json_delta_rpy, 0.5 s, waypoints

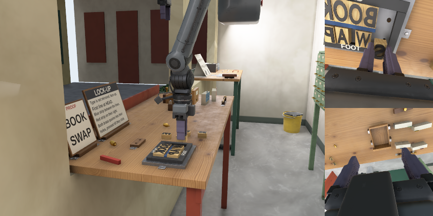R 446 -294 550, 0 0 -100, 0 -100 0, 94. L 164 472 66, 0 0 -100, 1 -100 0, 23. Base. Camera -73 1505 395, 28 -94 -21, -96 -29 -1

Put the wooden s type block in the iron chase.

{"right": {"position": {"x": 0.1, "y": 0.0, "z": 0.1}}, "left": {"position": {"x": 4.9, "y": -5.5, "z": -17.6}, "rotation": {"roll": 0.0, "pitch": 0.0, "yaw": 0.1}, "grip": 0.00}, "base": {"forward": 0.0, "left": -0.1, "turn_left": 0.0}}
